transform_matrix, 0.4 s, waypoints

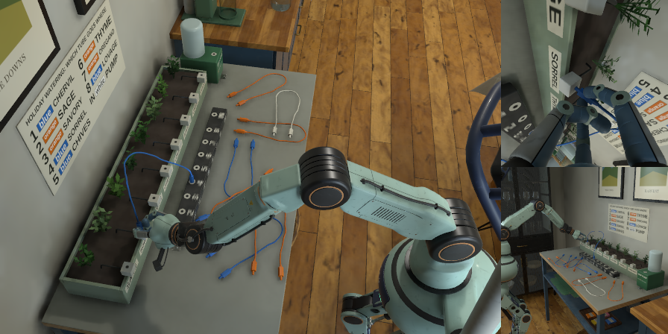R 752 28 959, 81 -30 -50, 44 -25 86, 17, tips 0 27 105, 10 1 144, -11 2 144. Base. Camera 342 663 2072, 11 -63 -77, -98 -17 1
matrix: 0.383 0.441 0.812 0.752 0.921 -0.249 -0.299 0.028 0.071 0.862 -0.502 0.959; gripper: 0.017; thumb: 0.000 0.027 0.105; index: 0.010 0.001 0.144; middle: -0.011 0.002 0.144
base: 0.000 0.000 0.000

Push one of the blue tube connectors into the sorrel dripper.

matrix: 0.382 0.443 0.811 0.751 0.922 -0.249 -0.298 0.029 0.070 0.862 -0.503 0.954; gripper: 0.002; index: -0.004 0.000 0.137; middle: 0.002 0.001 0.138
